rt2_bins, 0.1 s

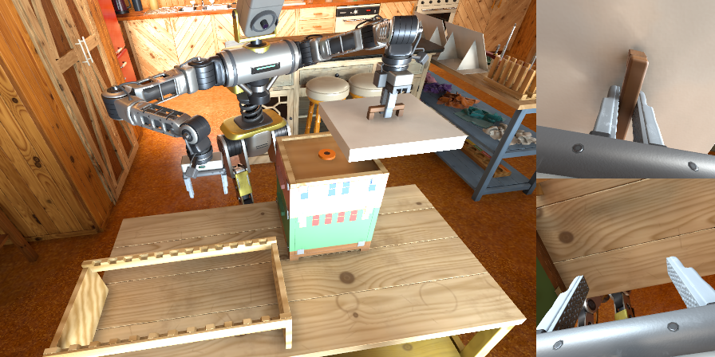R 398 -350 244, 0 0 -100, -33 -94 0, 90. L 553 152 440, 1 1 -100, 94 -33 0, 16. Base. Camera 1100 -482 821, -71 34 -62, 46 89 -4

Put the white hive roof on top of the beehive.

0 128 128 128 128 128 128 45 123 109 126 128 128 128 254 128 128 128
